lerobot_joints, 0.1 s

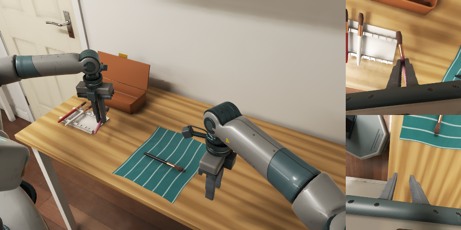R joints 99 19 -88 104 -81 93 -25, 543 -10 113, 0 0 -100, 94 35 0, 36. L joints -41 99 42 110 96 -88 -110, 468 543 69, 0 1 -100, 69 -72 -1, 11. Torso joints 549. Base. Camera 140 -330 778, 49 61 -61, 78 -63 -1
{"right_j1.pos": 99.0, "right_j2.pos": 18.5, "right_j3.pos": -87.7, "right_j4.pos": 103.6, "right_j5.pos": -80.6, "right_j6.pos": 92.9, "right_j7.pos": -24.8, "right_grip.pos": 28, "left_j1.pos": -41.5, "left_j2.pos": 99.4, "left_j3.pos": 42.5, "left_j4.pos": 110.0, "left_j5.pos": 96.4, "left_j6.pos": -88.3, "left_j7.pos": -110.1, "left_grip.pos": 9, "t1.pos": 549.1, "forward.pos": 0.0, "left.pos": 0.0, "turn_left.pos": 0.0}

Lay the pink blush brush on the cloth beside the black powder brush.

{"right_j1.pos": 99.0, "right_j2.pos": 18.6, "right_j3.pos": -87.6, "right_j4.pos": 103.7, "right_j5.pos": -80.6, "right_j6.pos": 92.9, "right_j7.pos": -24.8, "right_grip.pos": 28, "left_j1.pos": -43.5, "left_j2.pos": 105.5, "left_j3.pos": 41.5, "left_j4.pos": 114.3, "left_j5.pos": 98.6, "left_j6.pos": -82.8, "left_j7.pos": -90.0, "left_grip.pos": 0, "t1.pos": 549.0, "forward.pos": 0.0, "left.pos": -0.2, "turn_left.pos": 0.0}
